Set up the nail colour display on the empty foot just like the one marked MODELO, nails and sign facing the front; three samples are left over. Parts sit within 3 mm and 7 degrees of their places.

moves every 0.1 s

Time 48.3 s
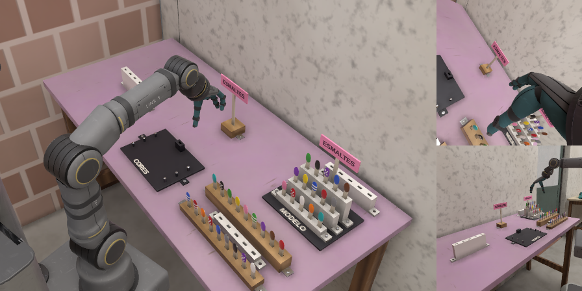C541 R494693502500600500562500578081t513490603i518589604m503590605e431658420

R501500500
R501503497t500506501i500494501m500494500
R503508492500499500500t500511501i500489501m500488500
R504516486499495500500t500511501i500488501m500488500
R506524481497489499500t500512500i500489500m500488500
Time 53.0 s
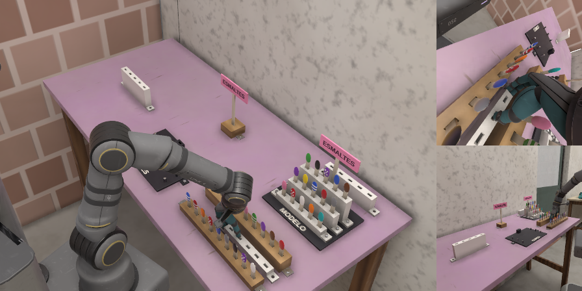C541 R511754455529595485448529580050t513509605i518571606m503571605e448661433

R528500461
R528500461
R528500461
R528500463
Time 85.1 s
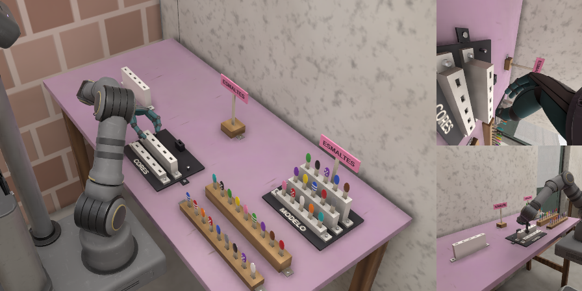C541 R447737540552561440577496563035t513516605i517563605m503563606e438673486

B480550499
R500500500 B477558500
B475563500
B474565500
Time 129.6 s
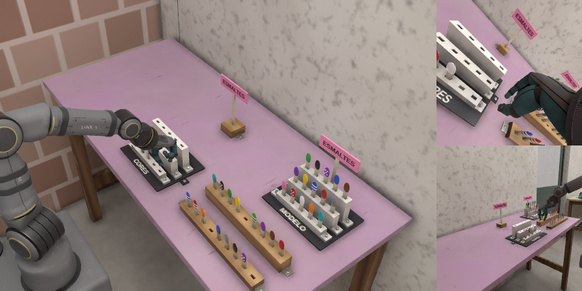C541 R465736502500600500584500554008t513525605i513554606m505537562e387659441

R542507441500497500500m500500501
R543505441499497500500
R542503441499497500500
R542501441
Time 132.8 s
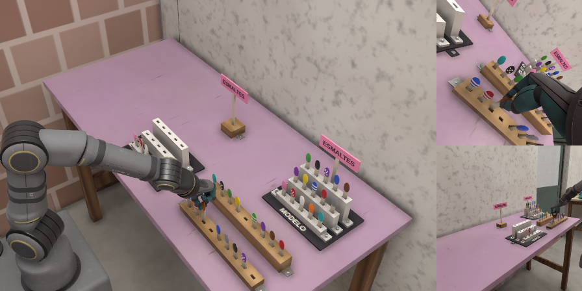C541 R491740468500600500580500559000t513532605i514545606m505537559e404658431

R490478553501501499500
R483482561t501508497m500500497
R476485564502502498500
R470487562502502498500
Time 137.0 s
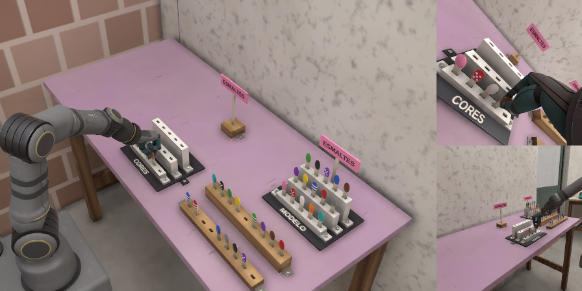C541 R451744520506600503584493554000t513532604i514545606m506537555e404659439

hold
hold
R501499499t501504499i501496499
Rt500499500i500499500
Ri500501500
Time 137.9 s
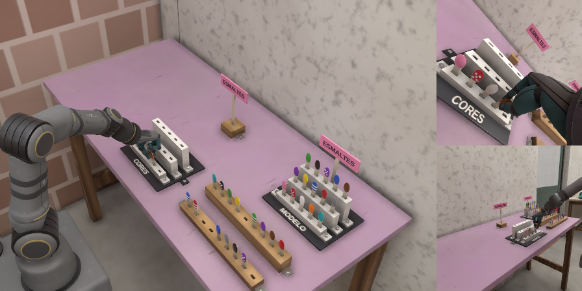C541 R451743520506600503584493554001t512528605i514545606m506537555e403659439

R501483499i498516499m500500505
R507475496t500497499i499507498m500500505
R516472492t500501500i500500499m500500502
R533477483499500501500t500501500m500500502
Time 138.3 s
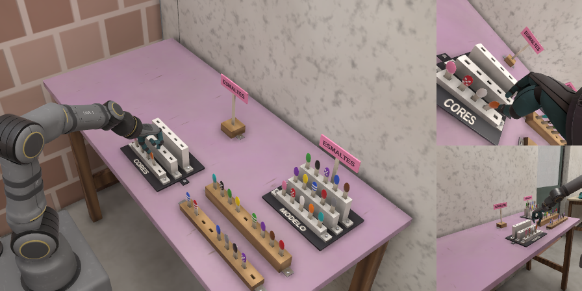C541 R454736519506600503584493554009t512524604i512555605m506537560e399658437

R548486475499499502500
R560494468499498502500
R565499465499498503500m500500502
R566499464498498503500
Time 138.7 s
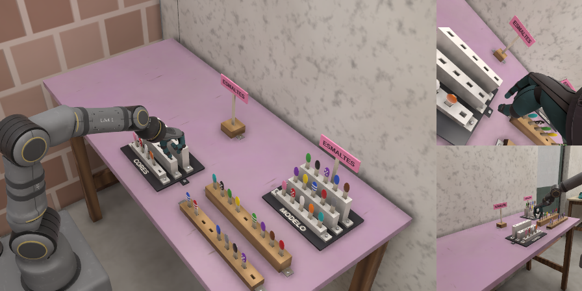C541 R472734509503600502583496556008t512525605i513554605m506537562e401658436

R565499463498498503500
R564498462498497502500
R560497463499498502500
R549499469
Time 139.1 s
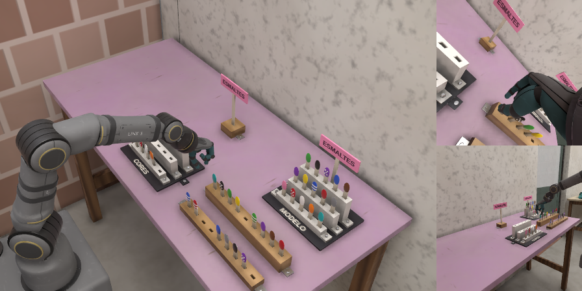C541 R492733497500600500582500558008t512525605i513554605m506537563e412660434

R535501477e524508490
R520503487
hold
hold
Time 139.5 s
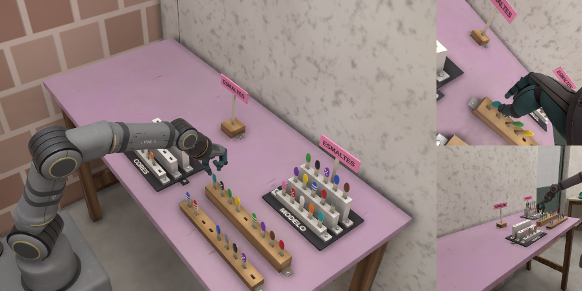C541 R499734492500600500582500558008t512525605i513554605m506537563e419663431

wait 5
R500499500
hold
R500500500500499500500
R500500500
hold
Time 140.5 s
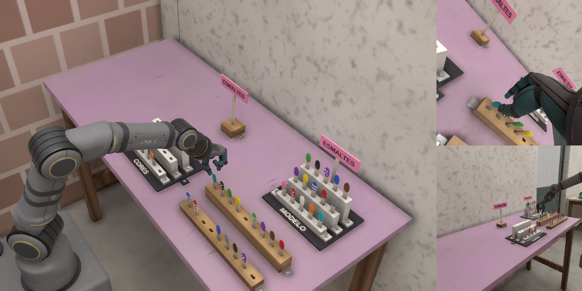C541 R499734493500600500581500558008t512525605i513554605m506537563e419663431

hold
R500507500
R500515500t500503500i500498500
R500522500500499500500t500505500i500495500
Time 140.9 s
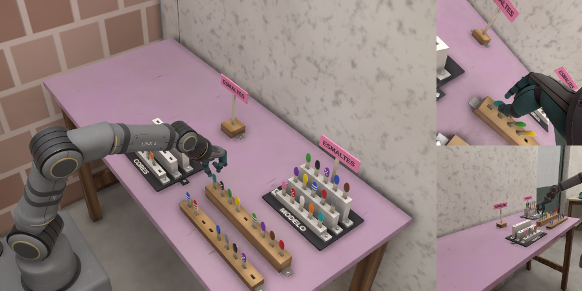C541 R499736493500600500581500558007t513526605i513553605m506537563e419663431

R501522500t500505500
R501516500t500505500i501495500
Rt500505500i501495500
Rt500505500i501495500
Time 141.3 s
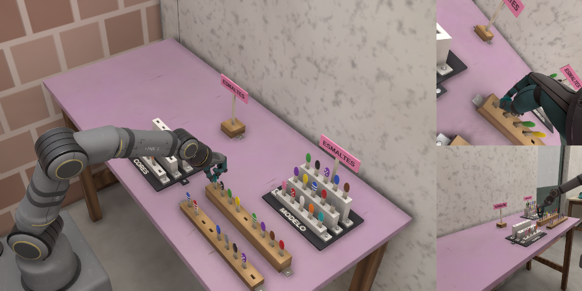C541 R499741493500600500581500559000t513531605i514547606m506537563e421664431

R500499500i500495500
R500492500t500504498i500496498m500500499
R499484501t501507497i501493497m500500497
R489479505
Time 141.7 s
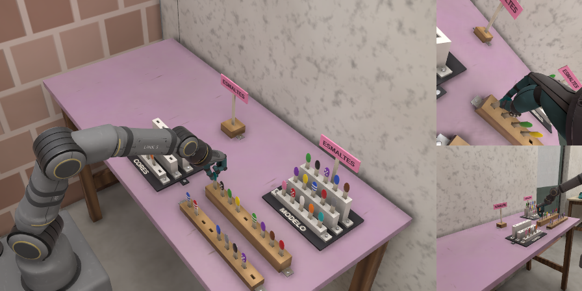C541 R499738493500600500581500559000t513532604i514546605m506537561e421663431

R476481511t501509498i501492498m500500497
R458490520500501499500m500500497
R445499527501502499500
R437505530502503498500
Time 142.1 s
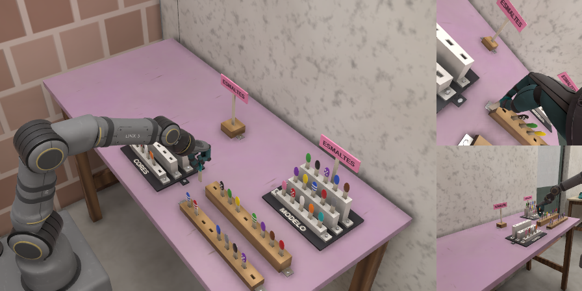C541 R485735499502600501581498558000t512533605i513546606m506537558e411660434

R434507531502504498500t501508497m500500497
R434506530502504498500
R436505529502503498500
R448505524
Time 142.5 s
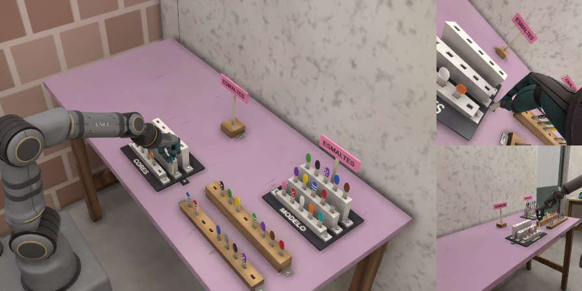C541 R464737509505600503583495555000t512533605i513546606m506537555e399658436

R462505517
R479503510
hold
hold
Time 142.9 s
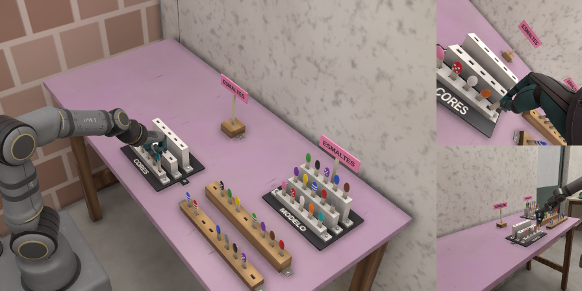C541 R456738513505600503584494554000t512533605i513546606m506537555e395658436

R500500500
hold
hold
R501500500501501499500
R500500500503502498500
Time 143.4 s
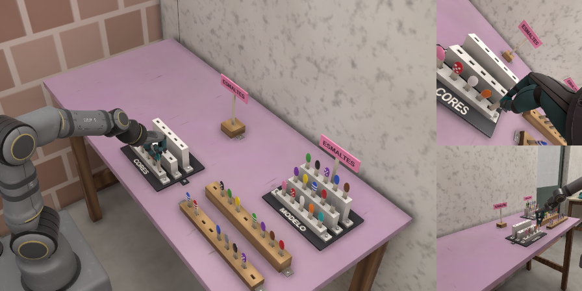C541 R456738513505600504584494554000t512533605i513546606m506537555e395658436

R500501499504503497500
R500504499
R500506499
R500507500
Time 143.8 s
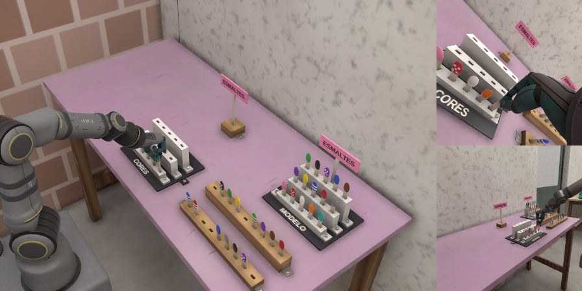C541 R456740513508599507585490552000t512533605i513546606m506537555e394658436

R500507500
R501508500
R501508500
R501508499
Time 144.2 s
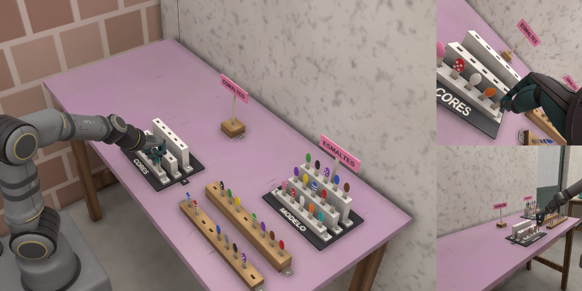C541 R456742513508599507585490552000t512533605i513546606m506537555e396658436

R501507499
hold
R501502500
hold
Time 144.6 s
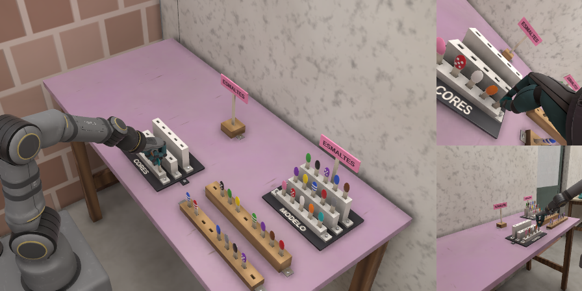C541 R456744513508599507585490552000t512533605i513546606m506537555e397658436

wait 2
Rt501504499i501495499
R500499500t500501500i500499500
Rt500499500i500501500
Rt500498500i500502500
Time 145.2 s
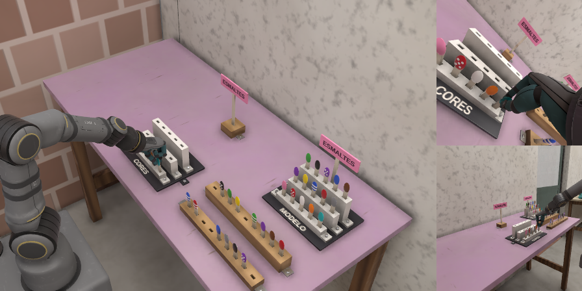C541 R456743513508599507585490552000t512532605i513547606m506537555e397658436

Rt500498500i500503500
R501498499t500498500i499505500
R501492499t501493499i498513499m500500503
R502484499t501494499m500500505
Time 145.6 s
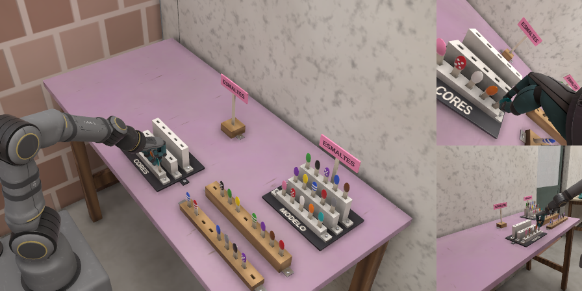C541 R456743513508599507585490552003t512528605i513550607m506537555e397658436

R506476496t501497499i500505498m500500505
R513472490i500500499m500500504
R526475478
R539482468499500501500i500498500
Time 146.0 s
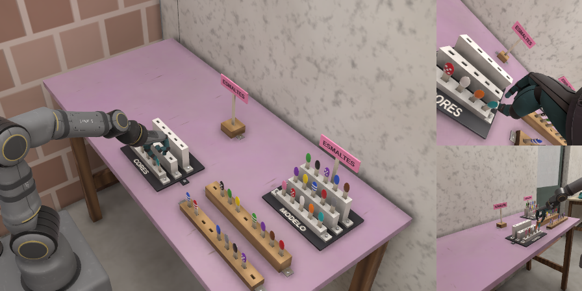C541 R459735510508599507585490552009t513525604i513555605m506536561e391658435

R549490459499499501500m499500501
R554496456498499501500
R555498454498498501500
R555499454498498501500
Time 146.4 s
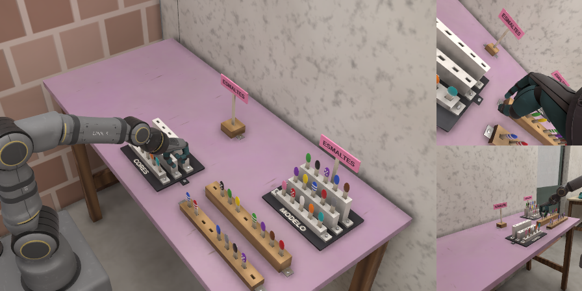C541 R475733497506600505585492553008t513525604i513554605m505536562e395658433

R555500453498498502500
R555500454498498502500
R555501454498498502500
R555500454498497501500
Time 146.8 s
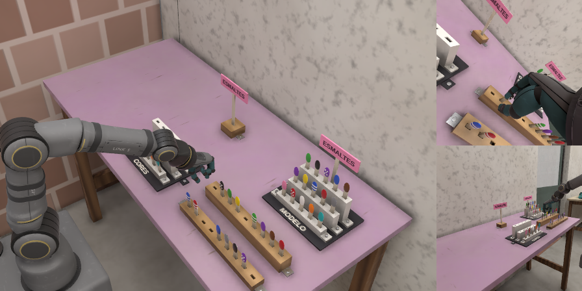C541 R493732482503600503584496555008t513525604i513554605m505536562e404659433

R554500454498497501500
R554500453498498501500
R554500453498498501500e542514490
R554500454498498501500
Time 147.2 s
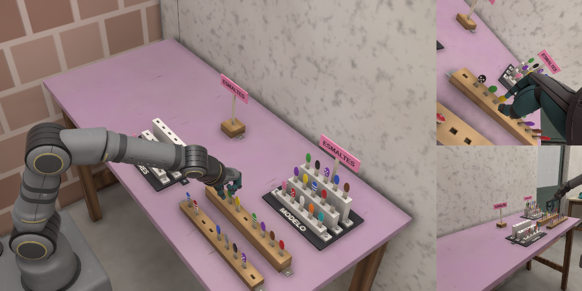C541 R510733467501600501582498557008t513525604i513554605m505536562e417662432

R552500454
R549501457499499501500
R540502464
R529503474
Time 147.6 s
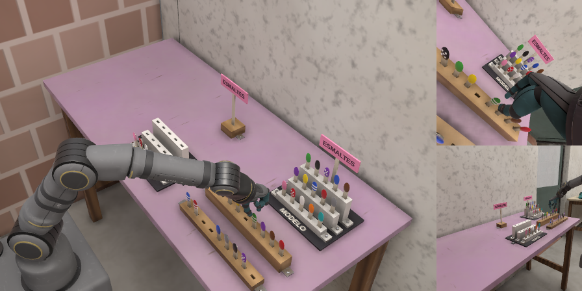C541 R526733452499600500581500558008t513525604i513554605m505536562e431669428

R517503486
hold
hold
hold
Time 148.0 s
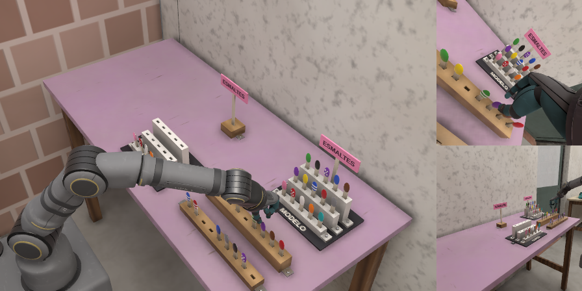C541 R530734449500600500581500558008t513525604i513554605m505536562e434671427

hold
R500507500
R500515500t500501500i500498500
R500522500t500503500i501496500
R500522500500499500500i501496500
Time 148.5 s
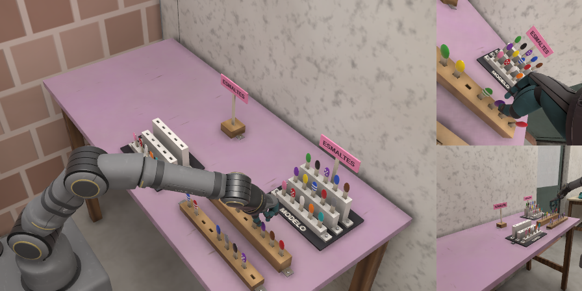C541 R530737449500600500581500558006t513526604i513552605m505536562e435672426

R500516500t500503500i501495500
Rt500503500i500496500
Ri500496500
R500499500t499503501i500495500
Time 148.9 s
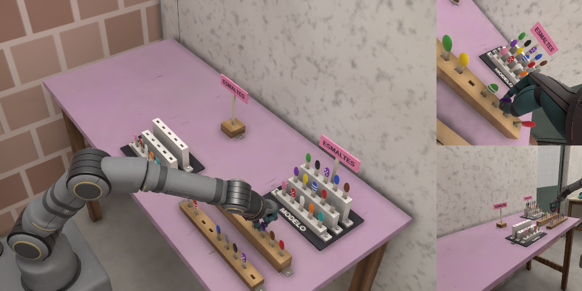C541 R530741449500600500581500559000t513529604i514547605m505536562e436673426

R500492500t499503501i500495500
R498484501t500501500i501497500
R489476505t501504498i501495498
R477472511t501506497i501493497m501500497
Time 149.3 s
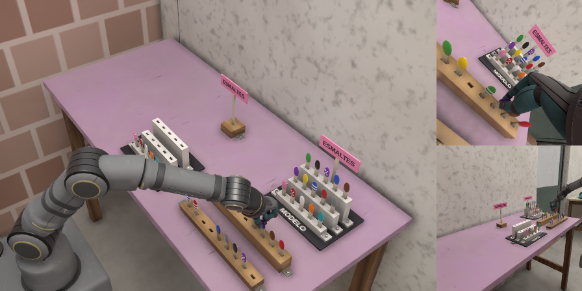C541 R530738449500600500581500559000t513530605i514545606m505536562e434671426

R462472520
R451476527t501509498i501493498
R445481534500501500500t501508498m500500497
R443485537
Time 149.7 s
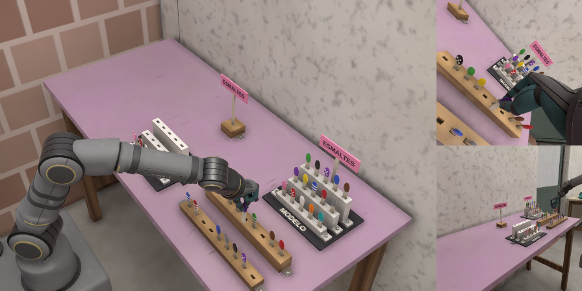C541 R516729457501600500581500559000t513531604i514545606m506536559e421663429

R443488541501501500500i502492497m500500497
R444490543
R446491545501501500500
R447493547i500492497m500501498
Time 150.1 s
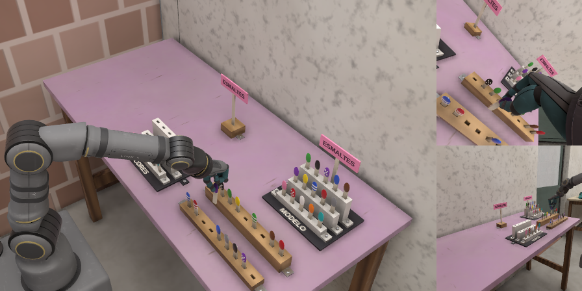C541 R498726470501600501582499558000t513531604i515544606m506537556e405659432

R449494548500501499500
R450495550501501499500
R452496551
R453497553501501500500
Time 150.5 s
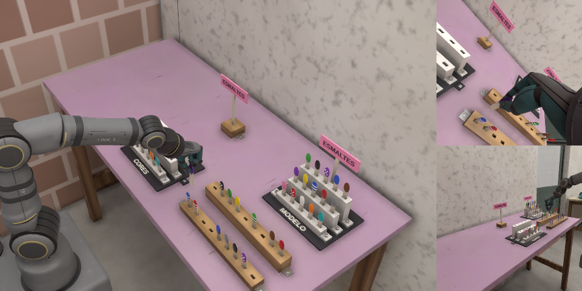C541 R481724486503600501582497557000t513531604i514544606m506538554e394658432

R455499554501501500500
R456500556501502500500
R458501557
R459502558
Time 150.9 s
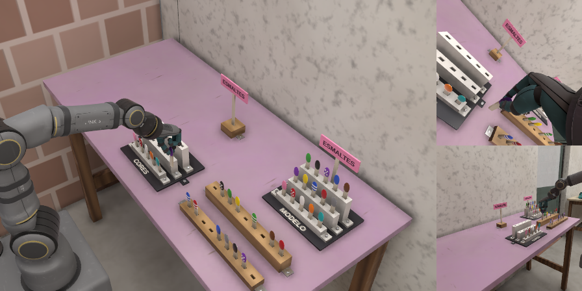C541 R466724504503600502583497555000t513531604i514544606m506538554e391658434

R461504559501501499500
R463505560
R466506562502501499500
R468507563e559512524
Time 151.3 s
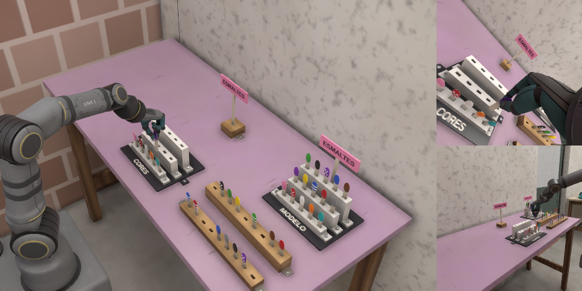C541 R454725524504600502584496555000t513531604i514544606m506538554e400659437

R472509563
R476511560501501499500
R483513549
R489513535
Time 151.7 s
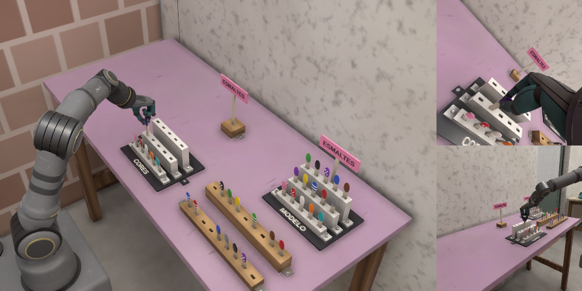C541 R445729543504600502584495554000t513531604i514544606m506538554e417665449

R495509519
R498504508501500500500
hold
hold
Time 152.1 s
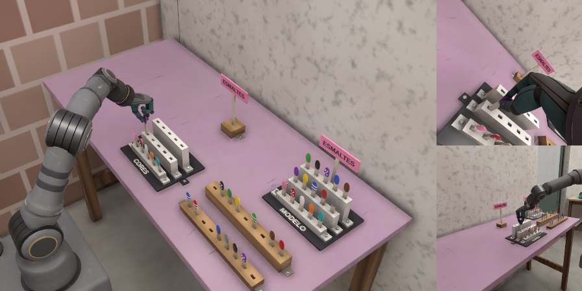C541 R444731548505600503584494554000t513531604i514544606m506538554e419668454

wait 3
R501499499
R502499498
hold
R501499499
